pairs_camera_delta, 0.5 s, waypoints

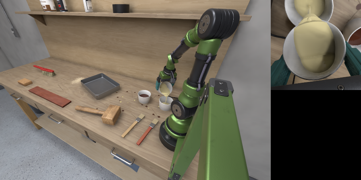R 195 -21 788, -4 69 72, -98 12 -18, 91. Camera 564, 0 -82 -57

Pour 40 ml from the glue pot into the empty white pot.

position x=+0 y=+0 z=+0 rotation rx=-0.1 ry=+0.0 rz=+0.0 grip=-3
